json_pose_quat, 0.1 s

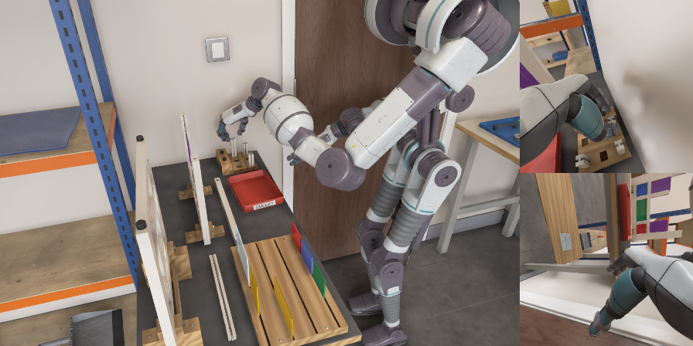R 300 -269 -20, 37 -63 -69, 86 52 -1, 119, tips 21 -14 152, 30 130 154, 6 130 154. L 591 -289 98, 4 -36 -93, -99 -13 1, 32, tips 30 -31 154, 30 -83 155, 5 -84 154. Base. Camera 643 1110 774, -9 -85 -53, -99 13 -4
{"right": {"position": [0.300, -0.269, -0.020], "rotation": [0.342, 0.449, 0.801, -0.200], "gripper": 0.119, "thumb": [0.021, -0.014, 0.152], "index": [0.030, 0.130, 0.154], "middle": [0.006, 0.130, 0.154]}, "left": {"position": [0.591, -0.289, 0.098], "rotation": [0.123, 0.741, -0.647, 0.135], "gripper": 0.032, "thumb": [0.030, -0.031, 0.154], "index": [0.030, -0.083, 0.155], "middle": [0.005, -0.084, 0.154]}, "base": [0.000, 0.000, 0.000]}

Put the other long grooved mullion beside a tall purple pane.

{"right": {"position": [0.299, -0.269, -0.020], "middle": [0.006, 0.130, 0.155]}, "left": {"position": [0.591, -0.289, 0.096], "rotation": [0.123, 0.740, -0.647, 0.134], "index": [0.030, -0.084, 0.155]}}
